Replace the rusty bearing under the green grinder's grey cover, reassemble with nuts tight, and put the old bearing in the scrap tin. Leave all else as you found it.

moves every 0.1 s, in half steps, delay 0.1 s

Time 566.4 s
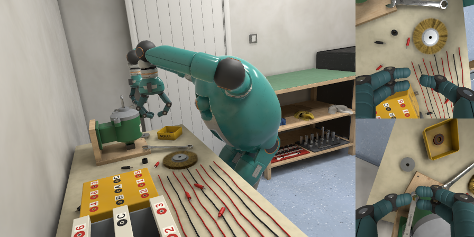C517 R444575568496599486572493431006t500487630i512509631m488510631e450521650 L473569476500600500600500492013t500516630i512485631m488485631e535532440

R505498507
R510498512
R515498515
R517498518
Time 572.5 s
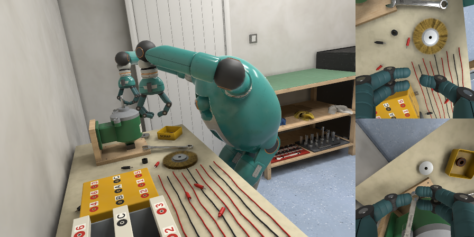C517 R430576576501599487597496475006t500487630i512509631m488510631e450526655 L473569476500600500600500492013t500516630i512485631m488485631e535532440

hold
R512500492500514500500e502492498
R524500484500526500500e504482493
R528498481500532500500e502484490
R528500481500532500500
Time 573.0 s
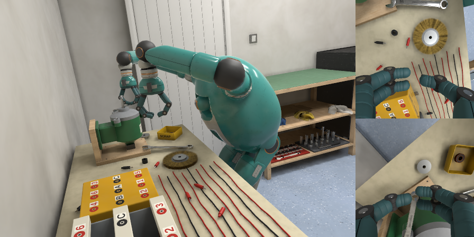C517 R433576575500599487594496465006t500487630i512509631m488510631e450524654 L473569476500600500600500492013t500516630i512485631m488485631e535532440

R527500479500532500500
R525500477500532500500
R524500474500532500500
R522500474500532500500
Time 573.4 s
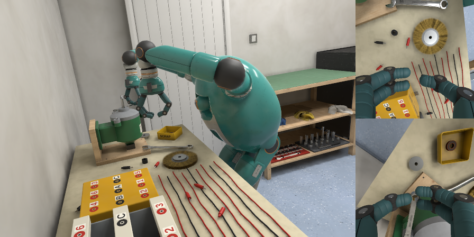C517 R439576569496599487581496441006t500487630i512509631m488510631e449522650 L473569476500600500600500492013t500516630i512485631m488485631e535532440

R520500472500532500500
R518500473500530500500
R510500484500518500500
hold
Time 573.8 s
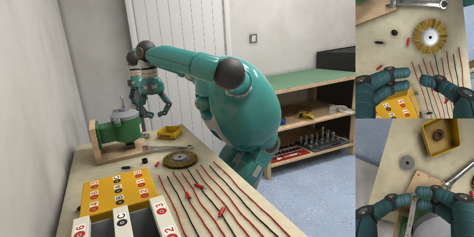C517 R443576564494599489566496425006t500487630i512509631m488510631e449520645 L473569476500600500600500492013t500516630i512485631m488485631e535532440

Rt500507496i500495497m500492495
R500498498t500508496m500491495
R500498500t500509495i500493496m500490494
R494498507500490500500e504498511
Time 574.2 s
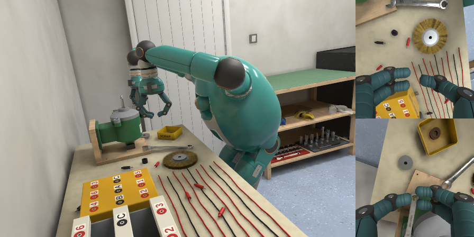C517 R443576564494599489566495425006t500487630i512509631m488510631e449520645 L473569476500600500600500492013t500516630i512485631m488485631e535532440

R490500516500482500500e505500517
R491500512500486500500t500507496i500496497m500493495
R497500505
hold
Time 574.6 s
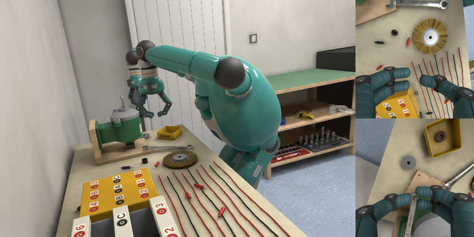C517 R442576566495599488572495431006t500487630i512509631m488510631e449520647 L473569476500600500600500492013t500516630i512485631m488485631e535532440

hold
R502498502
R503498505
R505498505
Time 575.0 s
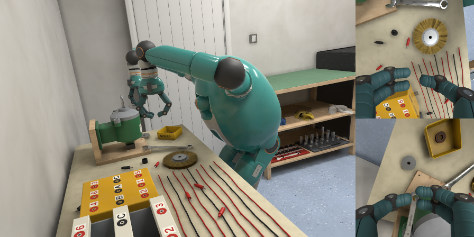C517 R442576566495599488572495431006t500487629i512509630m488510631e449520647 L473569476500600500600500492013t500516630i512485631m488485631e535532440

R505498505
R505498505
R505498505
R510498510
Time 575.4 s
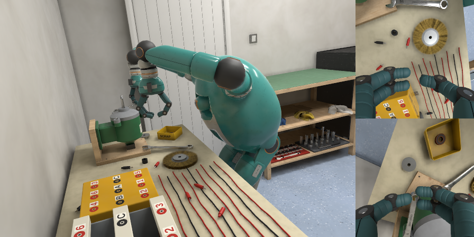C517 R443575567495599488572496431006t500487629i512509630m488510631e450520648 L473569476500600500600500492013t500516630i512485631m488485631e535532440

R515498517
R516498520
R512498519500498500500
R493500523498486500500
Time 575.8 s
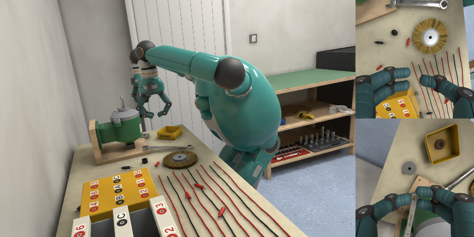C517 R447575571495599488572496431006t500487629i512509630m488510631e451520653 L473569476500600500600500492013t500516630i512485631m488485631e535532440

R470500528496474497500
R459500528496468497500
R461500522498466498500
R463500521500466500500
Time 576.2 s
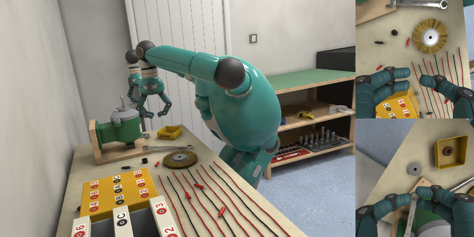C517 R439575577499599485586493449006t500487629i512509630m488510631e452523659 L473569476500600500600500492013t500516630i512485631m488485631e535532440

R465500523500466502500e504506511
R463500523500466500500
R461500519500466500500
R460502516500466500500
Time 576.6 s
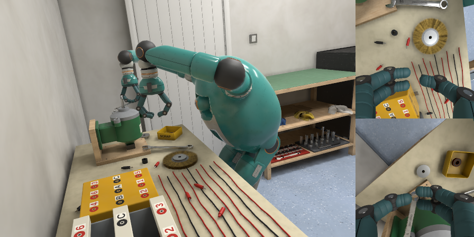C517 R431575582503599486596493473006t500487629i512509630m488510631e452525660 L473569476500600500600500492013t500516630i512485631m488485631e535532440

R460500514500466502500
R461500512500466502500
R459500510500466500500
R457500510500466500500
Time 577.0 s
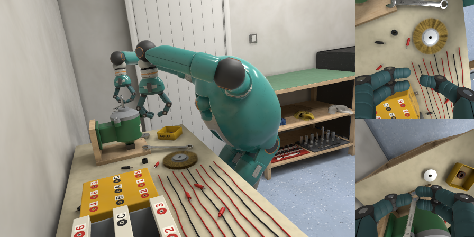C517 R424575584506599486600494495006t500487629i512509630m488510631e451527660 L473569476500600500600500492013t500516630i512485631m488485631e535532440

R455500511500466500500e491502482
R455500511500466500500
R458500508500470502500
R473500503500482502500
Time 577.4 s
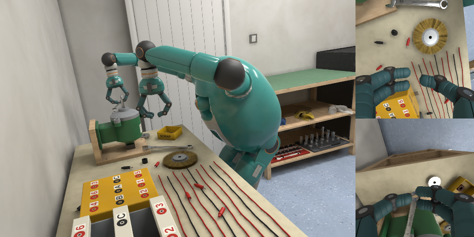C517 R414575587509599488598493520006t500487629i512509630m488510631e449529656 L473569476500600500600500492013t500516630i512485631m488485631e535532440

hold
hold
hold
R493500484500488498500
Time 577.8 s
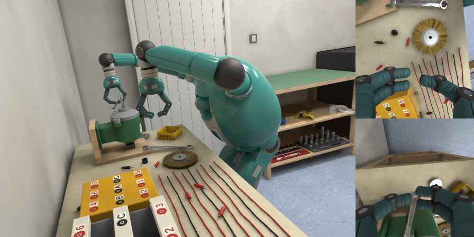C517 R412575587509599489597494525006t500487629i512509630m488510631e448530654 L473569476500600500600500492013t500516630i512485631m488485631e535532440

R488500469500480498500
R494502470500486498500
R501502484
R504500491
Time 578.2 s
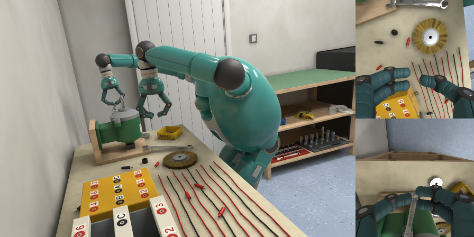C517 R410575582512599490594492534006t500487629i512509630m488510631e446530648 L473569476500600500600500492013t500516630i512485631m488485631e535532440

R504500491
R502500492
hold
R500500500
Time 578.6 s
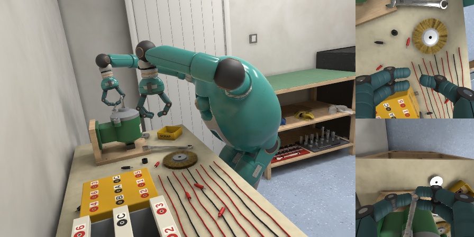C517 R411576580512599490594492534006t500487629i512509630m488510631e445530647 L473569476500600500600500492013t500516630i512485631m488485631e535532440

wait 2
R500502498
R505502495
R517502497500512500500
R529500500500526500500
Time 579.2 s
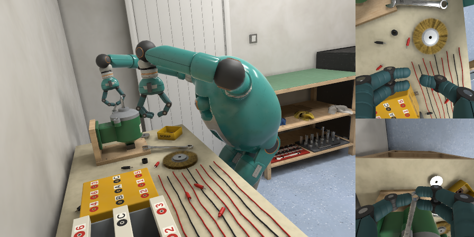C517 R413576580511599490595492531006t500487629i512509630m488510631e445530647 L473569476500600500600500492013t500516630i512485631m488485631e535532440

R535500501500532500500
R537500499498532500500e511488525
R535500497498532500500e513486525
R536500495500532500500
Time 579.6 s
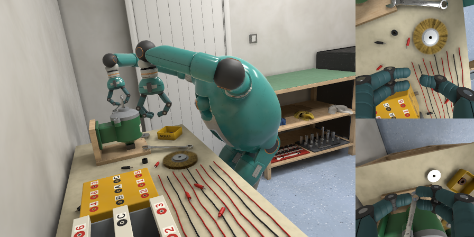C517 R419576580509599487599493510006t500487629i512509630m488510631e447529652 L473569476500600500600500492013t500516630i512485631m488485631e535532440

R536500493500530498500i500496498m500492495
R533498490500528498500
R520498494500518500500
Rt500508496i500495498m500491495
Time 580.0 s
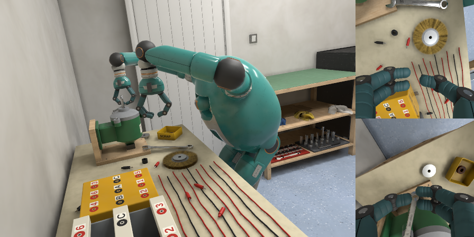C517 R426576578506599485599492488006t500487629i512509630m488510631e449527656 L473569476500600500600500492013t500516630i512485631m488485631e535532440

R502500498t500509495m500491494
R500500498i500494497m500490494
R503500496500502500500
R516498493500516500500
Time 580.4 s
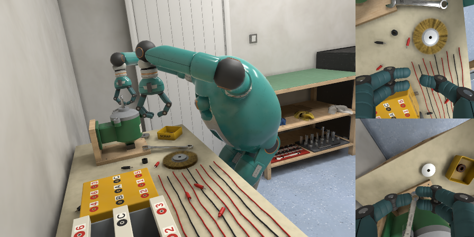C517 R426576578506599485599492486006t500487629i512509631m488510631e449527656 L473569476500600500600500492013t500516630i512485631m488485631e535532440

R531498488500530500500
R536498483500536500500
R537500479500536500500e503486495
R536500475500536500500e502482488
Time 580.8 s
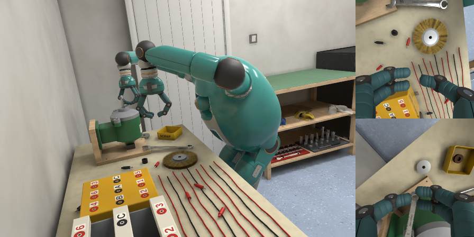C517 R433576575502599485593492463006t500487630i512509631m488510631e450525656 L473569476500600500600500492013t500516630i512485631m488485631e535532440

R534500472500538500500e501480484
R531498470500538500500e498484479
R529498467500536500500
R526500464500536500500
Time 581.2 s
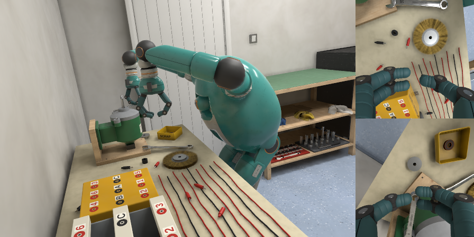C517 R440576570498599485579492439006t500487630i512509631m488510631e450522652 L473569476500600500600500492013t500516630i512485631m488485631e535532440

R522500464500534500500
R514500474498522500500
R503498486
R497498493500502500500
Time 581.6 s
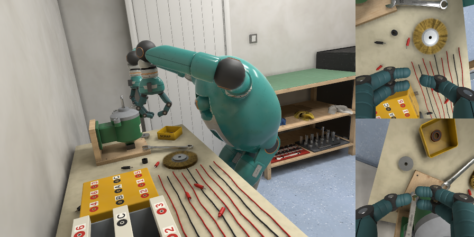C517 R443576566496599485568492427006t500487630i512509631m488510631e449520648 L473569476500600500600500492013t500516630i512485631m488485631e535532440

hold
hold
R502500490498504502500
R504500489498508502500
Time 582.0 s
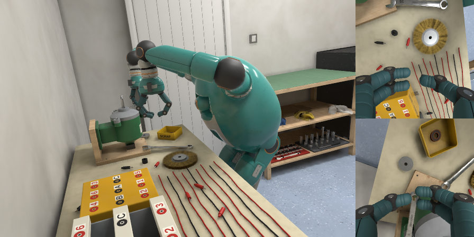C517 R444576565495599485566492426006t500486630i512509630m488510631e449520648 L473569476500600500600500492013t500516630i512485631m488485631e535532440

R504498491500506500500
hold
hold
hold
R494498507500488500500
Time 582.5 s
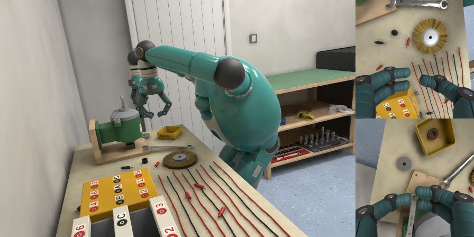C517 R444576565495599485564492424006t500486630i512509630m488510631e449520647 L473569476500600500600500492013t500516630i512485631m488485631e535532440

R489498516500478500500
R491498514500482500500
Rt500509495i500496498m500491494
Rt500507496i500497499m500492495
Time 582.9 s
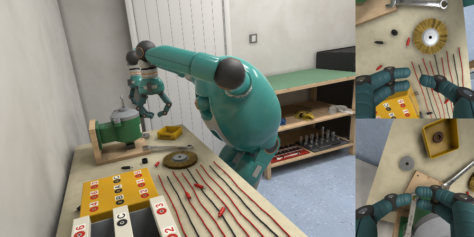C517 R443576567497599485572492431006t500487630i512509631m488510631e450521650 L473569476500600500600500492013t500516630i512485631m488485631e535532440

hold
hold
R500500502
R503500505
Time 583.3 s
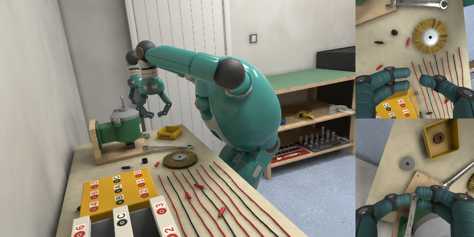C517 R443576567497599485572492431006t500487630i512509631m488510631e450521650 L473569476500600500600500492013t500516630i512485631m488485631e535532440

R505500505
R505498505
R503498505
R505498507
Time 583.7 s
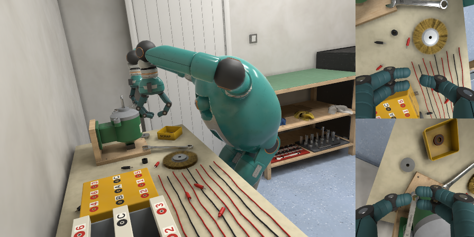C517 R444576568496599485572492431006t500487630i512509631m488510631e450521651 L473569476500600500600500492013t500516630i512485631m488485631e535532440

R510498512
R515498515
R517498518e510492519
R512498519500498500500
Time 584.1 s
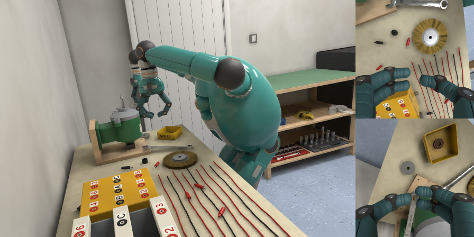C517 R446575571496599485572492431006t500487630i512509631m488510631e451521653 L473569476500600500600500492013t500516630i512485631m488485631e535532440

R491498523500486500500
R470500526498472498500
R460500524498466498500
R461500522500466498500
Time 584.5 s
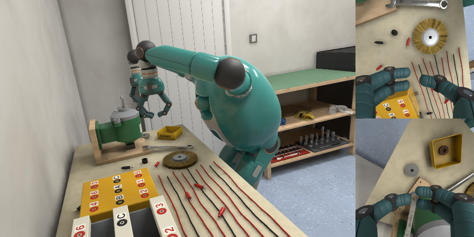C517 R442575577500599484583491445006t500487630i512509631m488510631e453523659 L473569476500600500600500492013t500516630i512485631m488485631e535532440

R463500521500466500500
R463500523500466502500
R463500523500466500500
R461500521500464500500e500504502
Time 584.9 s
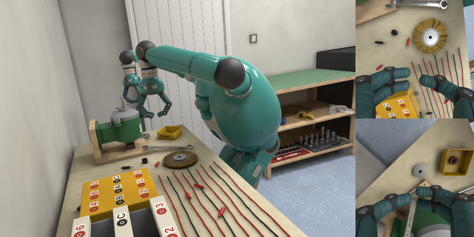C517 R434575582504599484594491467006t500487630i512509631m488510631e452526661 L473569476500600500600500492013t500516630i512485631m488485631e535532440

R460500516500464500500
R458498514500466502500
R459500512500466502500
R457500510500466500500
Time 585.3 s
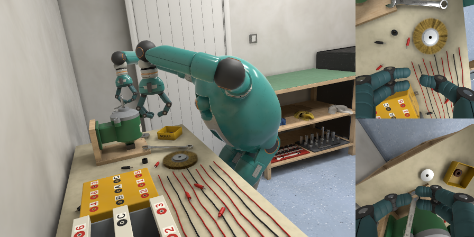C517 R426575585507599486599491490006t500487630i512509631m488510631e452527661 L473569476500600500600500492013t500516630i512485631m488485631e535532440

R455500509500464500500
R455502509500464500500
R454500507500466500500
R456500505500468500500
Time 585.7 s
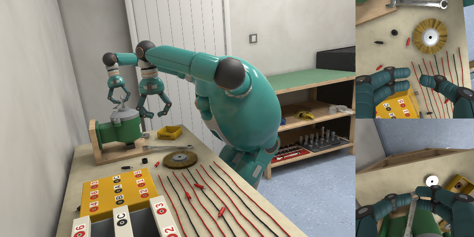C517 R415575587512599489598490519006t500487630i512509631m488510631e448530655 L473569476500600500600500492013t500516630i512485631m488485631e535532440

R473500503500480502500
hold
hold
hold
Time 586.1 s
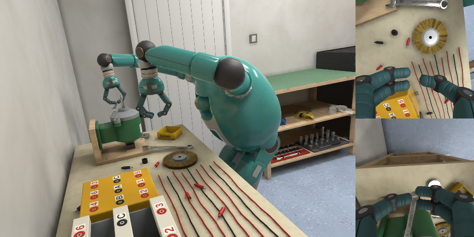C517 R412575587512599490596491528006t500487630i512509631m488510631e447530653 L473569476500600500600500492013t500516630i512485631m488485631e535532440

R484500489502488500500
R472500476502478498500e484498450
R483500474502482498500e490494459
R500500482
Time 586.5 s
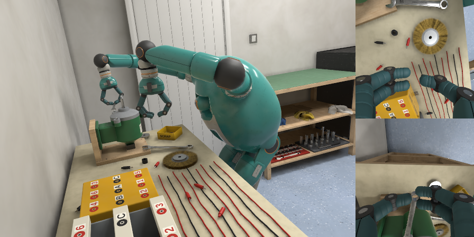C517 R408575584514599492592490537006t500487630i512509631m488510631e445530648 L473569476500600500600500492013t500516630i512485631m488485631e535532440

R507500487
R507500487
R504502489
R504502491
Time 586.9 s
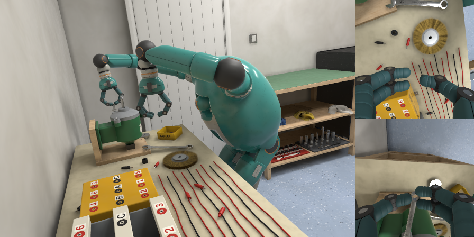C517 R409575581514599493592490539006t500487630i512509631m488510631e445530644 L473569476500600500600500492013t500516630i512485631m488485631e535532440

R503500495
hold
hold
R501500496
R505502495500502500500
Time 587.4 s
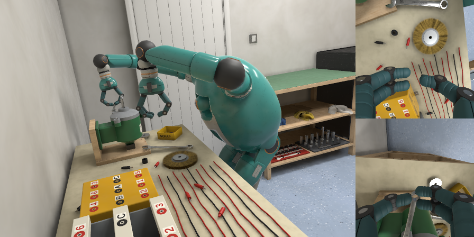C517 R410576580514599493592490538006t500487630i512509631m488510631e445530644 L473569476500600500600500492013t500516630i512485631m488485631e535532440

R517502497500514500500
R530502502500526500500
R536500503498532500500
R536500503498534500500
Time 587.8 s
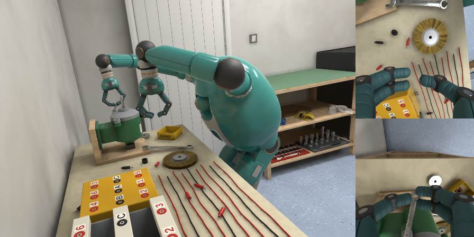C517 R413576580513599492595490529006t500487630i512509631m488510631e445530646 L473569476500600500600500492013t500516630i512485631m488485631e535532440

R539500500500534498500i500496498m500492494
R539500498500530498500t500509495m500491494
R527500497500518500500t500510494i500496497m500491493
Ri500495497m500490493
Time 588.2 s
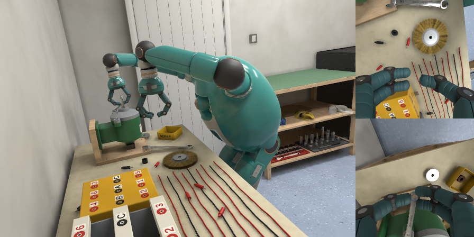C517 R421576580510599488599490503006t500486630i512508631m488509631e448529653 L472569476500600500600500492013t500516630i512485631m488485631e535532440

hold
R504500499500500498500
Re501492496
hold
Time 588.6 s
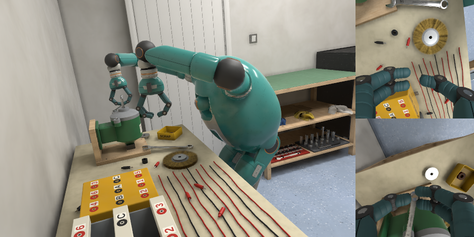C517 R421576580510599488600490501006t500486630i512508631m488509631e448528653 L473569476500600500600500492013t500516630i512485631m488485631e535532440

hold
R519500496500512500500
R532500492500524500500
R537500489500528500500
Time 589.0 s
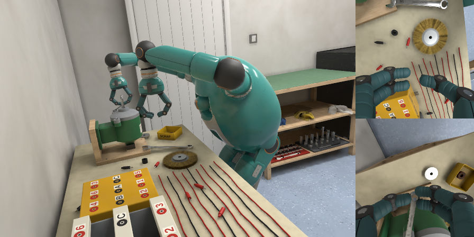C517 R422576579509599487600491498006t500486630i512508631m488509631e448527653 L472569476500600500600500492013t500516630i512485631m488485631e535532440

R537498487500530498500
R536498483500530498500
R535500481500530500500
R533500478500530500500
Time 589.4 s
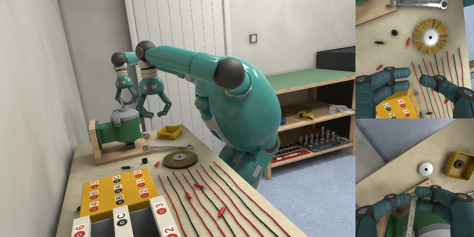C517 R430576577506599486596490473006t500486630i512508631m488509631e450526655 L472569476500600500600500492013t500516630i512485631m488485631e535532440

R531498478500528500500
R522498482500518500500
hold
R506500491498500498500
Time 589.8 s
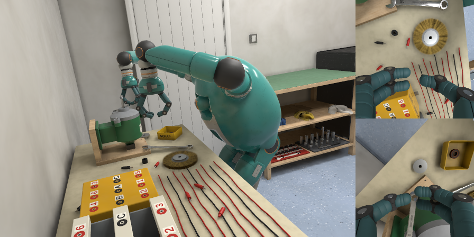C517 R434576575503599485590491457006t500486630i512508630m488509631e450525655 L473569476500600500600500492013t500516630i512485631m488485631e535532440

R504500493e501494496
hold
hold
R513498488500508500500
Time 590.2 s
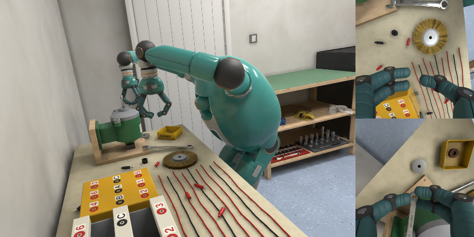C517 R434576575504599485590490457006t500486630i512508630m488509631e450524655 L473569476500600500600500492013t500516630i512485631m488485631e535532440

R522498482500518500500
R525500479500520500500i500497498
R523500478500520500500
hold
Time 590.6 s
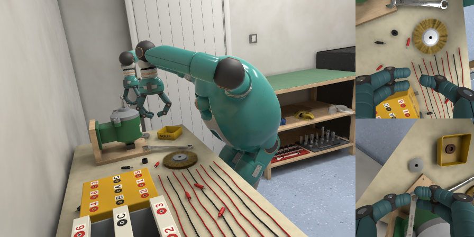C517 R437576573502599485585490448006t500486630i512508630m488509631e450523654 L472569476500600500600500492013t500516630i512485631m488485631e535532440

R508498489
hold
R506500493498500500500
R506500493
hold
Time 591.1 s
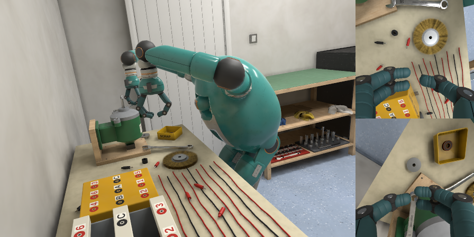C517 R438576572501599484582490443006t500486630i512508630m488509631e450523654 L473569476500600500600500492013t500516630i512485631m488485631e535532440

R506498491500500500500
R509500488500504500500
R513500484500510500500
hold
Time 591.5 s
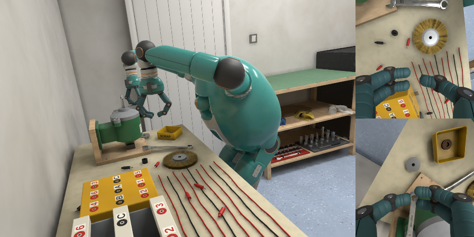C517 R439576571500599484580490441006t500486630i512508630m488509631e450523653 L473569476500600500600500492013t500516630i512485631m488485631e535532440

hold
hold
R509498488500504500500
R511498484500508500500
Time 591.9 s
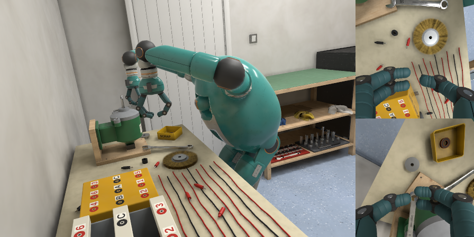C517 R439576571500599484578490439006t500485630i512507630m488509631e450522653 L472569476500600500600500492013t500516630i512485631m488485631e535532440

R511498486500506500500
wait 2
R504500493
R506500491498500500500
R509500488498504500500
